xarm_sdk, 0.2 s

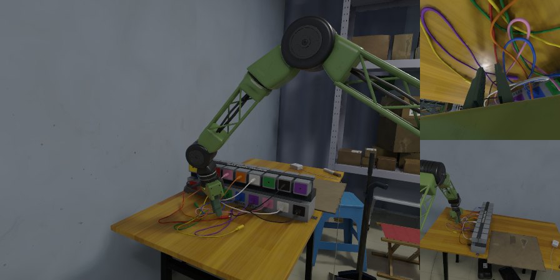R 930 -53 31, -16 -21 -96, 80 -60 0, 21. Base. Camera 457 751 472, 53 -83 -18, -84 -54 1
arm.set_servo_cartesian([929.9, -52.8, 31.4, -179.9, 15.3, 52.9])
arm.set_gripper_position(168)
base.move(0.0, 0.0, 0.0)

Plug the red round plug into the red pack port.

arm.set_servo_cartesian([931.5, -51.7, 22.4, -179.9, 15.3, 52.4])
base.move(0.0, -0.1, 0.0)
